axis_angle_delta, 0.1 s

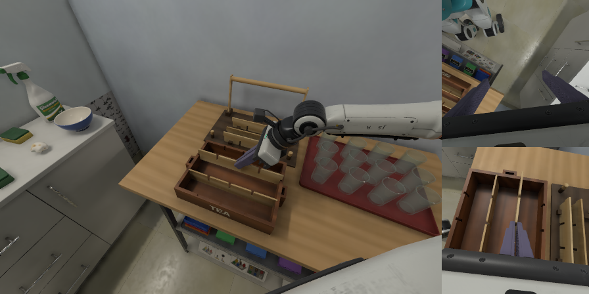R 471 -188 77, 34 41 -85, 77 -64 0, 4. L 337 330 322, 0 0 -100, 0 100 0, 128. Base. Head -17 46. Camera 147 -24 521, 67 -21 -72, -30 -96 0

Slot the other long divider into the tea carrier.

right position: 0.0 0.0 -0.7; rotation: -0.28 -0.16 -0.95 0.1; gripper: 0.0
left position: 0.0 0.0 0.0
base: 0.0 0.0 0.0
head: 0.1 0.0
